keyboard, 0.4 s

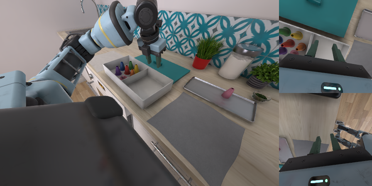R 317 186 -88, 1 100 -1, -46 0 -89, 32. L 71 226 427, 24 94 24, 72 -1 -69, 46. Base. Head 49 46. Camera 1245, 0 72 70, 100 0 0

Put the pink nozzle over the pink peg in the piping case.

L> d111 f1 s40 i1 e8 l1
